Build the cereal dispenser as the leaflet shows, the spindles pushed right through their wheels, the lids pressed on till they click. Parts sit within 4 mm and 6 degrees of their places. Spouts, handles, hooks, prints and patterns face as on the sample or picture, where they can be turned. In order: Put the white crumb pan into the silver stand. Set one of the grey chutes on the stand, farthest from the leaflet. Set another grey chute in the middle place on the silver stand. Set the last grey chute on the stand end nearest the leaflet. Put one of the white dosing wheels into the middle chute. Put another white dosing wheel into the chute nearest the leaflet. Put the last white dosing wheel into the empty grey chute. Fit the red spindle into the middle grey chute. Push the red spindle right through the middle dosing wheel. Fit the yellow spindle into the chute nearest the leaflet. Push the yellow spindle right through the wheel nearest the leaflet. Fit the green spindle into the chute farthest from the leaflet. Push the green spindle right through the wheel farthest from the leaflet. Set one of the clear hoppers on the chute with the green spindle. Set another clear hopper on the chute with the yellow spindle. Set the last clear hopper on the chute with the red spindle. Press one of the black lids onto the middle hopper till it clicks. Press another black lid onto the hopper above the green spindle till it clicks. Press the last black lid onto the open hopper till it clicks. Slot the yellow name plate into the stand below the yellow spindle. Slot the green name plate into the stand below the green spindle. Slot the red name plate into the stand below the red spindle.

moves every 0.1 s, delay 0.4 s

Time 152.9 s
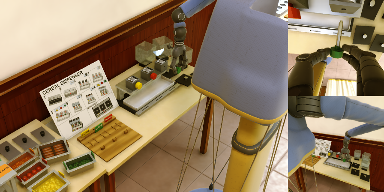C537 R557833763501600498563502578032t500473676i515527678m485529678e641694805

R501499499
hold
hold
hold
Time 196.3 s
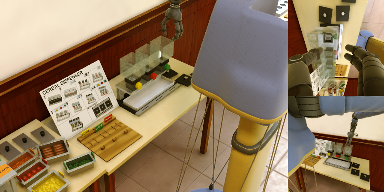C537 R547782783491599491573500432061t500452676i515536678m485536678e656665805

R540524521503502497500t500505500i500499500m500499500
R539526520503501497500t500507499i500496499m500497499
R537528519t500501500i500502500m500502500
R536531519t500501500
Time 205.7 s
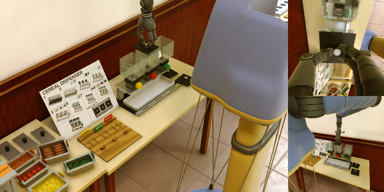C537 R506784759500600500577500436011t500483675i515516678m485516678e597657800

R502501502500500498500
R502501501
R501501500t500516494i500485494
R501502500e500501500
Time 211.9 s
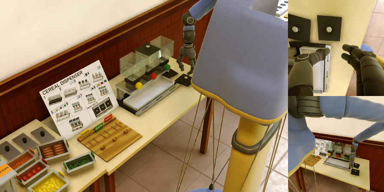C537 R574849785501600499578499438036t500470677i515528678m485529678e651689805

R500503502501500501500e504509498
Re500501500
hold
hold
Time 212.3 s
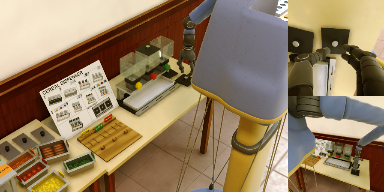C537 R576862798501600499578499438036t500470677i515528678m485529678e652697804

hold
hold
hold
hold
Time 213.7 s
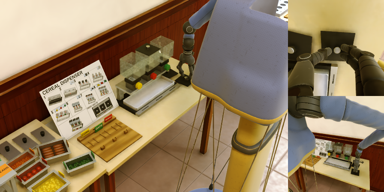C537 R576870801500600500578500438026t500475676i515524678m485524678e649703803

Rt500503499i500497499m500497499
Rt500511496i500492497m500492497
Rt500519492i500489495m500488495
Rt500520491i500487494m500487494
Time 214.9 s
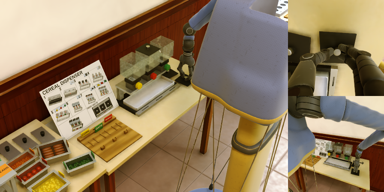C537 R576872801500600500578500438011t500483676i515516678m485516678e649703803

R497449473
R496452468
R494455463499501499500
R493458459e498487501
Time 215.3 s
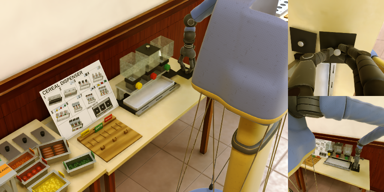C537 R575854798499600500578501437011t500483676i515516678m485516678e657694804

R493461456e494487502
R492462455
R489461458
R486459462
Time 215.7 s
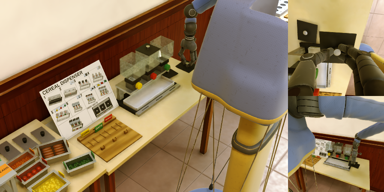C537 R574834786499600500578501437011t500483676i515516678m485516678e662686804

R482456469499501499500
R479454476e478479504
R474451486
R471451495
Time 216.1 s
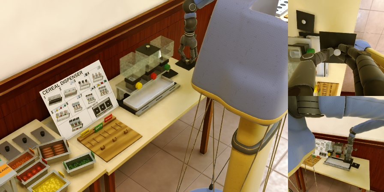C537 R571818769499600500577501437011t500483676i515516678m485516678e659681805

R469453506500501499500
R468456514e484477501
R468459521e488477500
R468461526e488479499
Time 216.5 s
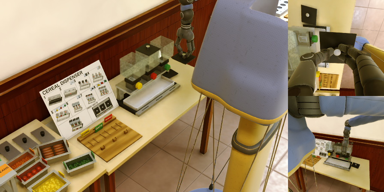C537 R562799759499600500577500436011t500483676i515516678m485516678e650673806

R468465530500501500500e489483499
R467469532e486484499
R468481532e481479498
R470494529e475474496
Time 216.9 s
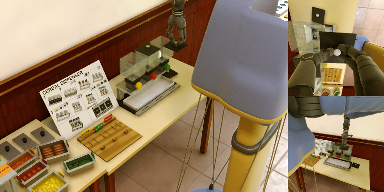C537 R549781765500600500576500435011t500483676i515516678m485516678e642663806

R477512523e478482497
R485527515e481500499
R494532507
R499528502
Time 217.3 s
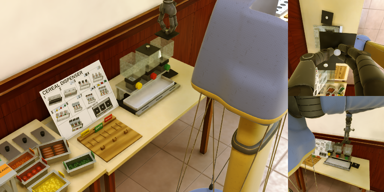C537 R536769778500600499576499435011t500483676i515516678m485516678e635655806

R501517499
R501507497
R501501497
R500500497
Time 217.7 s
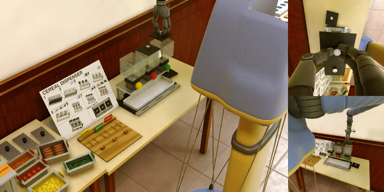C537 R528778786501600499576499435011t500483676i515516678m485516678e626652805

hold
R500499499
hold
hold
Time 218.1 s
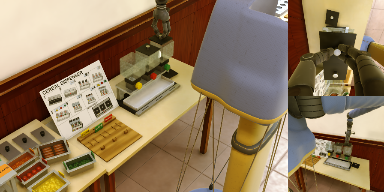C537 R528783786500600500576500435011t500483676i515516678m485516678e626655805

hold
R501499499
R502500500500501500500
R503501501
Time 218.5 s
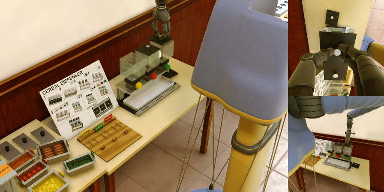C537 R528784786500600500576500435011t500483676i515516678m485516678e626655805

R503502502499500500500
R503501502
R503501502
R503501502500501499500
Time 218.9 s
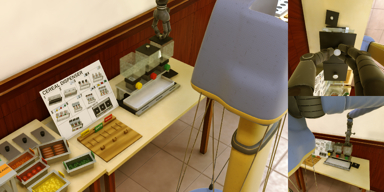C537 R529784786500600499575500434011t500483676i515516678m485516678e626656805

R503501501
R501501500
R501502499
R501503498
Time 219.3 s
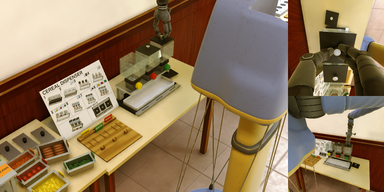C537 R530786788500600498575499434011t500483676i515516678m485516678e628657806

R500504498
R500503498
R500503498
hold
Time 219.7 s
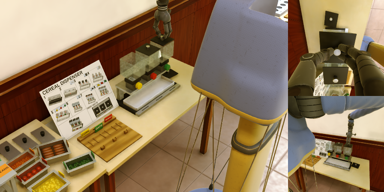C537 R531787789501600498575498434011t500483676i515516678m485516678e628657806

hold
hold
R500498499
hold
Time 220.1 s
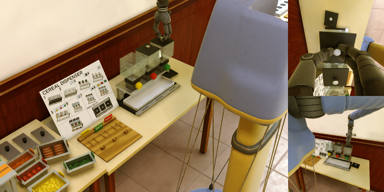C537 R531789789501600498575498434011t500483676i515516678m485516678e627658806

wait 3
R500501498
R500503498
R501505498
R501507498
R501510498
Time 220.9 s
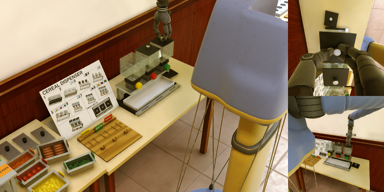C537 R531789789501600498575498434011t500483676i515516678m485516678e627658806

R501511498
R501511499
hold
hold
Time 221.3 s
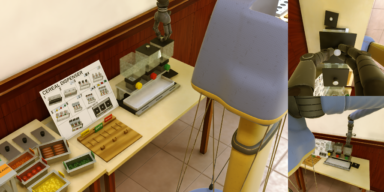C537 R531789789501600499575499434010t500483676i515516678m485517678e627659806

R501507498t500509497i500492498m500492498
R501504498t500499500i500499500m500499500
R501501498t500498500i500501500m500501500
R501498498t500497500i500503500m500503500
R501496498t500496500i500504500m500504500
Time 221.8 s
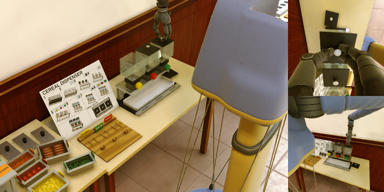C537 R530789789501600499575499434010t500484675i515517677m485517678e627659806

R501494498t500491500i500508500m500508500
Rt500489501i500512500m500511500
Ri500509500
R500498498i500505500m500504500
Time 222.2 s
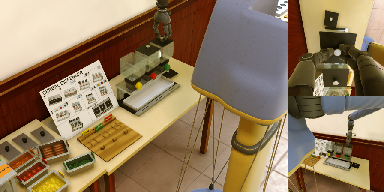C537 R530789789501600498575498434014t500482675i515518678m485519678e627659806

hold
R500497499m500501500
R501487499t500503500i500498500m500498500
R502476503t500500501i500499500
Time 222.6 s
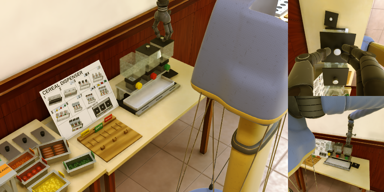C537 R531788789501600498575498434035t500472676i515529678m485529678e628659806

R507472514t500503500i500498500m500497500e515488499
R513476527500501500500t500499500m500499500e520490499
R517488536500502500500t500499500e523497500
R518502539m500501500e520506501
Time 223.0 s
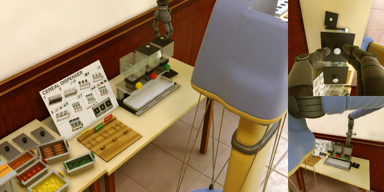C537 R531785789501600498575498434036t500471676i515529678m485529678e628658806

R518521538501502500500e513513502
R515535532501502500500i500501500e506518502
R511544524501502500500e500522503
R508548517501502500500e495525502
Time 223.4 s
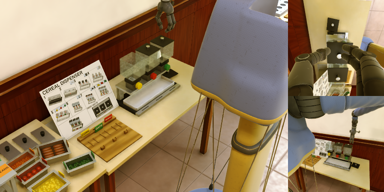C537 R536778801500600498574498432034t500471677i515528678m485528678e636654805

R506550512e493526503
R506552509501502501500e492528502
R504551507502502501500
R504555504502502501500
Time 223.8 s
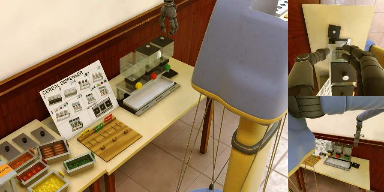C537 R542793815501600498572498431035t500471677i515528678m485529678e639660806

R502553503501502501500
R502554502501502501500e485531499
R502554501501502501500e482531498
R501554500501502501500e482532497
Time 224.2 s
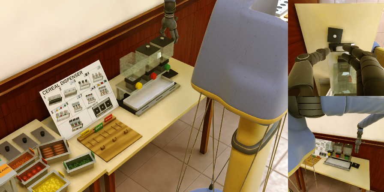C537 R544816819501600499570499429036t500471677i515529678m485529678e635670807

R501554499501502501500
R500551499
R500543499501501501500
R500533499501501501500
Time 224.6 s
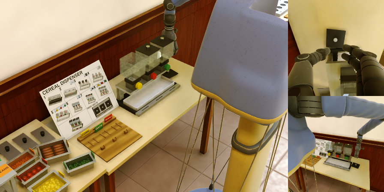C537 R545839821501600499568499427036t500471677i515529678m485529678e629682807

R500518498
hold
hold
hold
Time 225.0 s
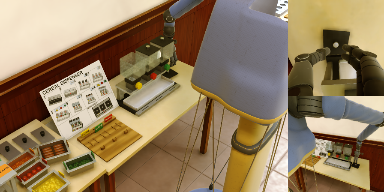C537 R545860821500600499567499425036t500471677i515529678m485529678e622696805

hold
hold
R500508501500501500500t500505500i500496500m500496500
R501517503
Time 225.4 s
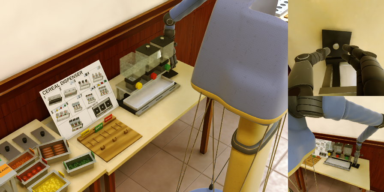C537 R545863821500600500566500425036t500471677i515529678m485529678e621699804

R501521502t500505500m500496500e487516495
R500518501t500505500i500496500m500496500
R500512500501501500500t500505500i500496500m500496500
R501506499t500505500i500496500m500496500
Rt500505500i500496500m500496500
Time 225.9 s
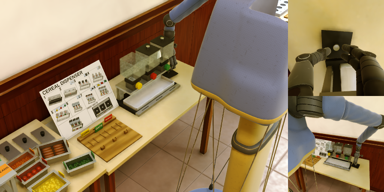C537 R545867822500600500566500425030t500474677i515526678m485526678e620702803

Rt500505500i500496500m500496500
R500499498t500505500i500496500m500496500
Rt500499500i500496500m500501500
Rt500501499i500501500m500499499
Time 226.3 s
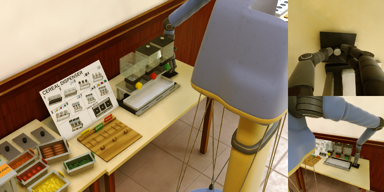C537 R545873823500600500565500424021t500479677i515523678m485522678e617705802

Rt500508497i500496499m500494498
Rt500516493i500491496m500488496
Rt500521491i500486495m500484495
R501497499t500519492
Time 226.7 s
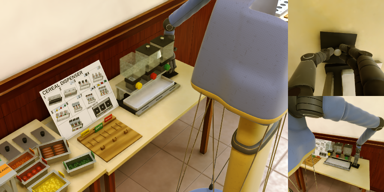C537 R545873823500600500565500424014t500483677i515519678m485520678e617706802

R502493500
R503487502i500487495
R504473504t500517492
R505459505m500484494
